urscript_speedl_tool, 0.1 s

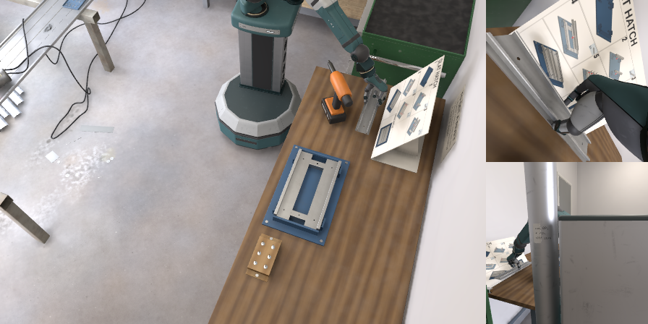R 525 1458 1203, -13 95 -30, 92 0 -40, 26, tips 15 17 124, 15 70 125, 7 45 63. Base. Camera 1542, -3 85 53, 100 3 0

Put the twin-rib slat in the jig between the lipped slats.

speedl(in_tool([-0.014, 0.006, -0.030, 0.00, 0.00, 0.00]), a=5)
rq_move(227)
set_thumb([0.010, 0.009, 0.001])
set_index([0.007, -0.013, -0.002])
set_middle([0.000, 0.000, 0.000])
set_base([0.000, 0.000, 0.00])
